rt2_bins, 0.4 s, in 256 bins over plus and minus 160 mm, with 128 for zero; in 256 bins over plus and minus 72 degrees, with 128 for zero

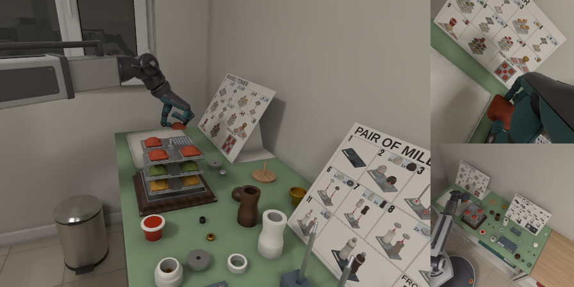R 552 463 137, -4 -4 -100, 93 35 -6, 18, tips 16 21 106, 17 76 105, 7 32 69, -8 28 64, -17 31 56. Base. Camera 633 -399 452, 6 92 -40, 100 -4 4

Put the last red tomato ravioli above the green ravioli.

0 142 54 152 128 126 123 248 128 128 128 128 128 128 128 128 128 128 128 128 128 128 128 128 128 128
